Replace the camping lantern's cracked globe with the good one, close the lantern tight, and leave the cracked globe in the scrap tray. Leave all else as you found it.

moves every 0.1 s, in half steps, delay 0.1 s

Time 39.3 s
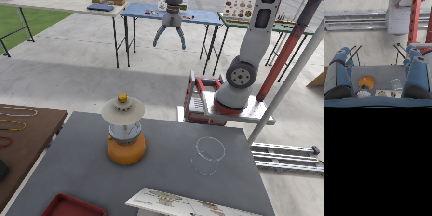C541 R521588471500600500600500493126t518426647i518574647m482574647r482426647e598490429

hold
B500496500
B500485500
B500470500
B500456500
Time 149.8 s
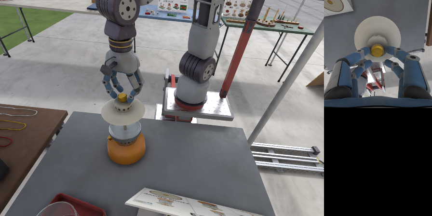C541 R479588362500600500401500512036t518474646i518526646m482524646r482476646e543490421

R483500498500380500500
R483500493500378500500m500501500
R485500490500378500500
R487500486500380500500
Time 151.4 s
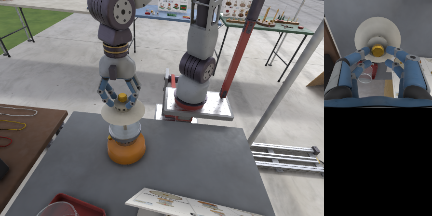C541 R479588353500600500599500513036t518474646i518526646m482525646r482475647e540491416

R513500505498414499500
R509500505500444500500
R504498502500474500500
R500500500
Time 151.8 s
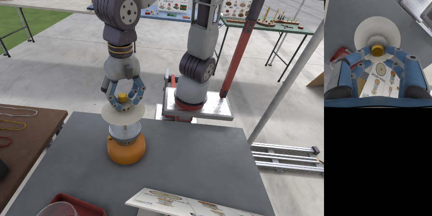C541 R481588354500600500584500554036t518474646i518526646m482525646r482475647e541491417

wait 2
Rt500503500i500497500m500497500r500503500
Rt500507500i500493500m500494500r500505500
Ri500490500m500496500
Rt500505500i500495500m500495500r500505500
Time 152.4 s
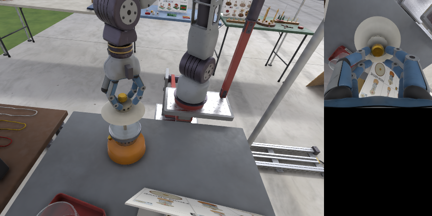C541 R481588354500600500584500554027t518479647i518522646m482522646r482478647e541491417

Rt500499500i500501500m500496500r500505500
Ri500501500m500496500
Rt500505498i500492497m500496498r500505498
Rt500513496i500482494m500487495r500513495
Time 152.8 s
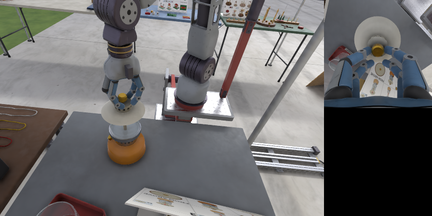C541 R481588354500600500584500554027t518478647i518521647m482517646r482483646e541491417

Rt500518494i500474490m500480491r500520491
Rt500518493i500474489m500482492r500518491
R498500499500512500500t500519493i500474489
R495500497500536500500r500511495
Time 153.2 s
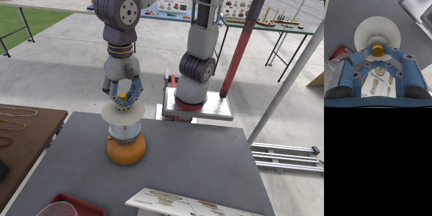C541 R481588354500600500585500553022t518481646i518519646m482506642r482495642e541491417

R488500496500566500500
R486500497500596500500
R482500500500614500500
R481500501500620500500
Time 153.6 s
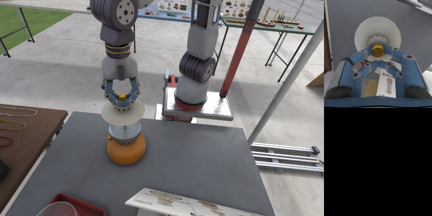C541 R479588353500600500600500504021t518482647i518519646m482506642r482495642e539491416

R483500507502622501500
R484500509502622501500
R487500511500622500500
R490500515500622500500
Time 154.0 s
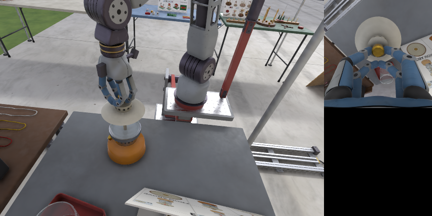C541 R475588354500600500569500428021t518482647i518519646m482506642r482495642e538491416

R493500517500622500500
R497500519500622500500
R501500519500622500500
R505500516500622500500
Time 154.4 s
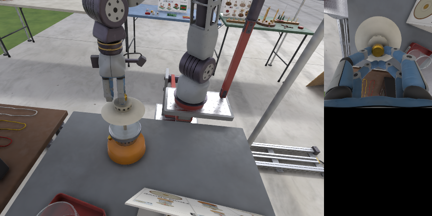C541 R474588358500600500491500400021t518482647i518519646m482506642r482495642e539491417

R508500515502622501500
R511500513502622501500
R515500510500622500500
R516500508500622500500
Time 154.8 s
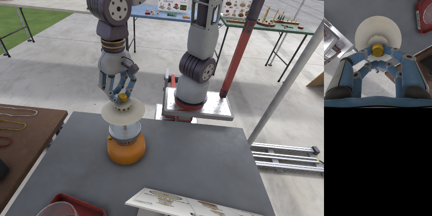C541 R476588361500600500419500442021t518481647i518519646m482506642r482495642e541490420

R516500504500622500500
R518500500500622500500
R518500496500622500500t501518492i499475489m500490495r500510495
R517500493500622500500
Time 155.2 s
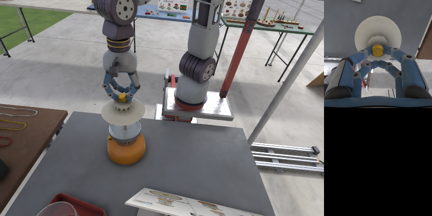C541 R480588362500600500403500523021t518481647i518519646m482506642r482495642e544490421

R515500490500622500500
R512500486500622500500
R508500484502622501500
R505500482502622501500
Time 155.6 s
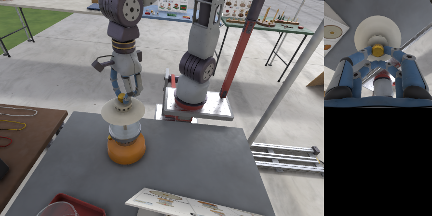C541 R483588359500600500453500588021t519481647i518519646m482506642r482495642e544490421

R502500483500610500500
R499500486500586500500
R498500492500556500500
R499500497500526500500
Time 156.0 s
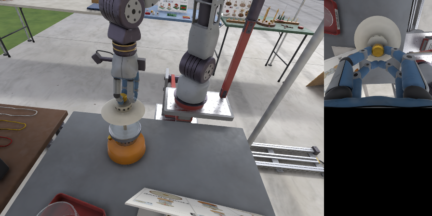C541 R483588356500600500520500598021t519482646i518519646m482506642r482495642e543490420

hold
R500500500
hold
R500500500500498500500t500509497i500486496m500494498r500506498
R499500502500494500500t500499500i500499500m500499500r500501500
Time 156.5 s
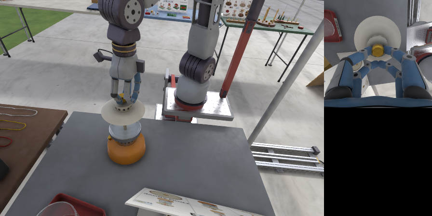C541 R483588356500600500526500596022t519481646i518519647m482506642r482495642e543490420

R500500504500480500500i500501500m500501500r500499500
R501500507500462500500
R500500509500434500500t500500499m500501499r500499499
R499500515500406500500t500499500i500501500
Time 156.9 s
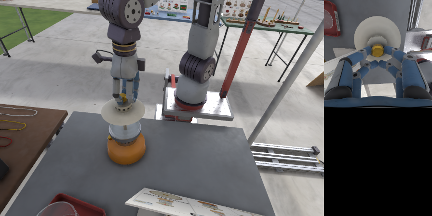C541 R483588357500600500500500600026t519479647i518521647m482508642r482493642e543490420

R496500516500386500500t500495500i500504500m500505501r500495501
R493500517500380500500t500493500i500506499m500512503r500487503
R488500514498378499500t500495500i500504500m500514504r500485504
R484500512498380499500t500499500m500511503r500488503
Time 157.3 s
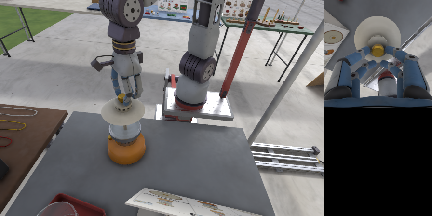C541 R482588361500600500427500569037t519473647i518526646m482518645r482483645e544490422

R483500507500380500500t500502500m500507502r500493502
R484500505500378500500i500499500m500504501r500496501
R483500502500378500500t500501500
R481502497500380500500
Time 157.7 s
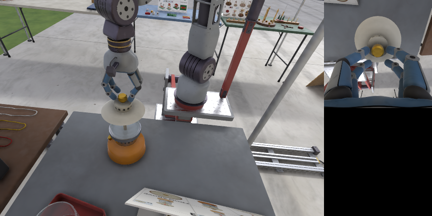C541 R478588362500600500400500491035t519475647i518526647m482525646r482476647e543490421

R483502493500380500500
R485500490500378500500
R489498487500378500500
R491500484500378500500
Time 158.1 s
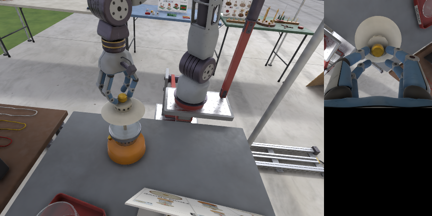C541 R475588360500600500441500419035t519475647i518525647m482525646r482475647e540491418

R493500483500380500500
R496500482500380500500
R500500482500380500500
R505500482498378499500
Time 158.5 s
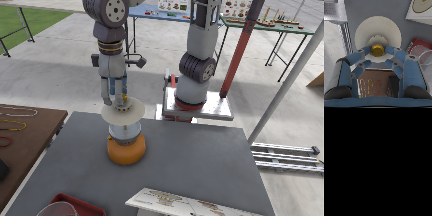C541 R474588356500600500521500402035t519475647i518525647m482525646r482475647e538491416

R508500484498378499500
R512500486500380500500
R515500490500380500500
R517500493500380500500
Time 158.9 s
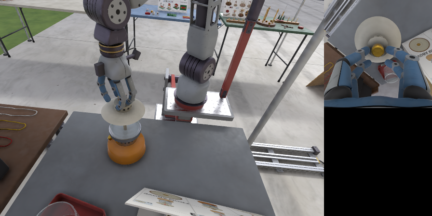C541 R476588353500600500588500452035t519475647i518525647m482525646r482475647e538491415

R518500496500378500500
R519500499500378500500
R517500502500392500500
R513500505500416500500
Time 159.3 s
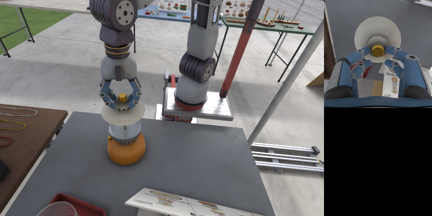C541 R480588353500600500595500531035t519475647i518525647m482525646r482475647e540491417

R507500504500446500500
R502500501500474500500
R500500500
hold
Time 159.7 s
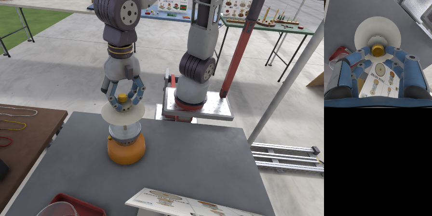C541 R481588354500600500584500554035t519475647i518525647m482525646r482475647e541491417

hold
Rt500503500i500496500m500497500r500504500
Rt500507500i500492500m500493500r500507500
Rt500510500i500490500m500490500
Rt500505500i500494500m500495500r500505500
Rt500499500i500500499m500495500r500505500
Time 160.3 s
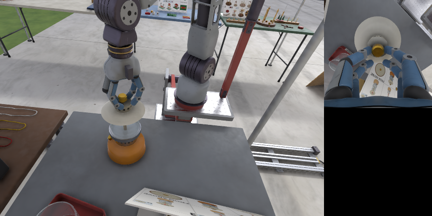C541 R481588354500600500584500554024t519480647i518521648m482517647r482482647e541491417

Rt500513495i500480492m500485494r500517494
Rt500526488i500464481m500469483r500531483
Rt500534481i500453470m500462473r500539473
R498500499500512500500t500532482i500455472m500471480r500529480
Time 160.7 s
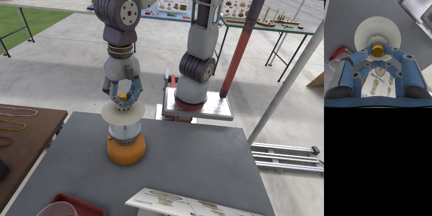C541 R481589354500600500584500554021t519482646i518519646m482505641r482495642e541491417

R496500498500532500500m500472482
R492500498500562500500t500531483i500456473m500473482r500527482
R486500497500590500500t500531484i500457474m500473483
R483500498500608500500
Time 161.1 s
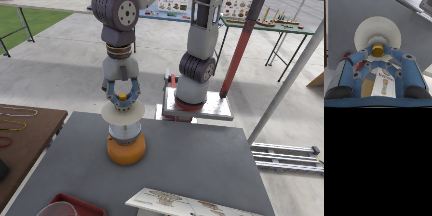C541 R479589353500600500598500517020t519483646i518519646m482505641r482495642e540491416

R483500502500616500500t500530484r500526483
R484500505500616500500i500457475m500474483
R485500508500616500500t500530485i500458476
R487500511500616500500m500474484r500526484
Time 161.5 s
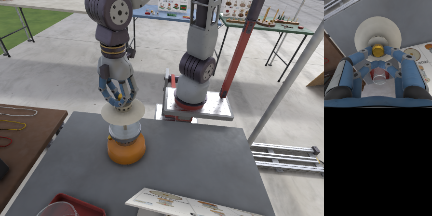C541 R476589354500600500581500441020t519482646i518519647m482505642r482495642e538491415

R491500513500616500500
R492502514500616500500
R496502516502616501500
R500502518502618501500t500529485i500460477m500476484r500525484
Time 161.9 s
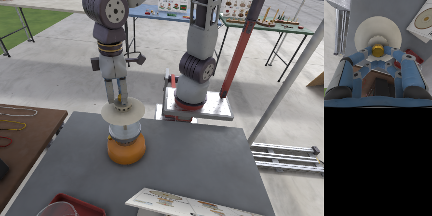C541 R474589357500600500512500401020t519482646i518518646m482505642r482495642e538491416

R502504517500618500500
R505504516500616500500t500528486i500461478m500477485r500524485
R509504514500616500500
R512504511502616501500
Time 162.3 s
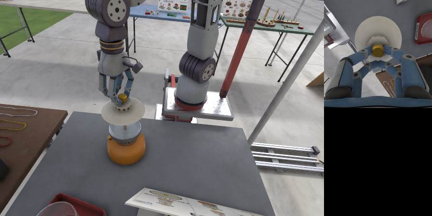C541 R475589360500600500436500423020t518482646i518518646m482505642r482495642e540491419

R515504510502616501500
R515504506500604500500
R512504504500582500500
R506504501500552500500
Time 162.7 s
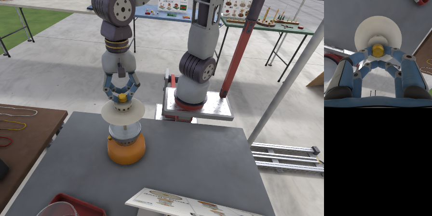C541 R478589362500600499401500484020t518482646i518519646m482505642r482495642e542490421

R503504499502524501500
hold
R500504500
hold
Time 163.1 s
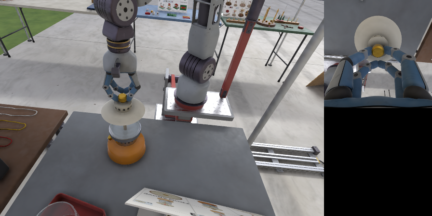C541 R478589362500600500400500495020t518482646i518519646m482505642r482495642e543490421

R500504500500506500500
R503504499500520500500
R505504498501542498500
R510504498501566498500
R510504498502572501500
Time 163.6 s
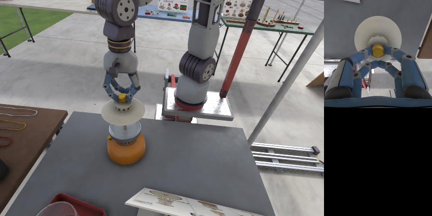C541 R479589362500600500401501515020t518482646i518518646m482505642r482495642e543490421

R508504498502560501500
R505504498500536500500
R503504499500516500500
hold
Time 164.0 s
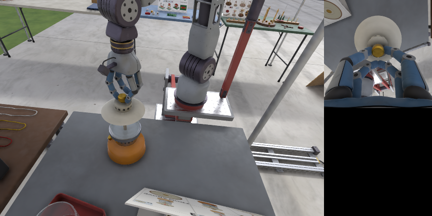C541 R481589361500600499413500549020t518482646i518518646m482505642r482495642e544490422

hold
R500502500t501522490i499469485m500482489r500519489
Rt500508498i500489497m500493497r500507497
R500500500t500499500i500500501m500500501r500500501
R500498500i500501500m500501500r500499500
R500488500t500500499
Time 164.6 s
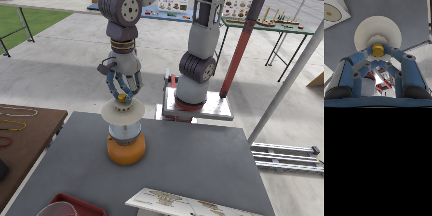C541 R481589361500600500413500550024t517480647i518520647m482507643r482493643e544490422

R500474500t500500499i500500499m500500499r500500499
R500448500t500498499i500502499m500502499r500498499
R505428498t500494500i500506500m500510502r500490502
R521416491t501490500i500509500m500517503r500483503
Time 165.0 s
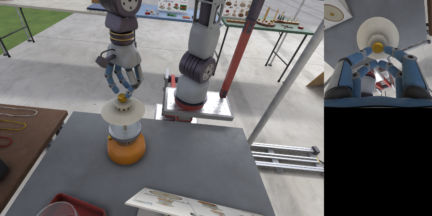C541 R481579361500600500413500549029t518477646i518523647m482510643r482490643e547490424

R541418483501500498500t501489500i500511500m500520503r500480503
R561428476t501489500i500511500m500519502r500481502
R574444472t500489500i500511500m500516501r500484501
R581462471t500489501i500511500m500515501r500486501
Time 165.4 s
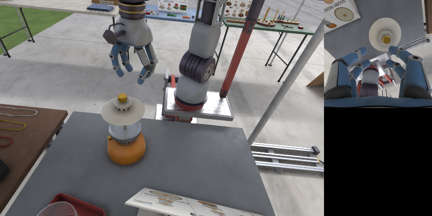C541 R492565357500600500413500549056t519463646i518536647m482532646r482467646e552489429

R576474473t500489501i500512500m500513501r500487501
R557484478t500489500i500512500m500513500r500487500
R535492485t500489500i500512500m500512500r500488500
R517496493t500494500i500507500
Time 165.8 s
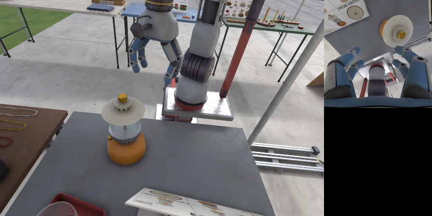C541 R504561352500600500413500549085t518449647i518550647m482548647r482452647e554489432

Rt500498500
hold
hold
hold
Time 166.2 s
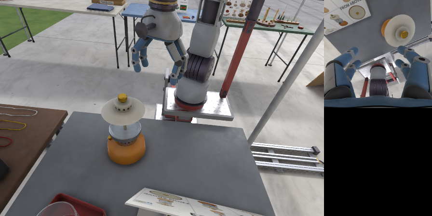C541 R505560352500600500413500549090t518447647i518553647m482553647r482448647e554490432

hold
hold
hold
hold
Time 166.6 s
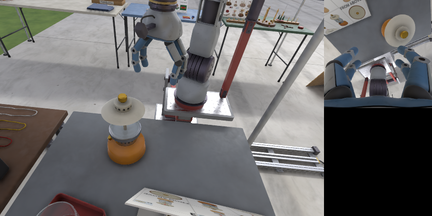C541 R505560352500600500413500549090t518447647i518553647m482553647r482448647e554489432

hold
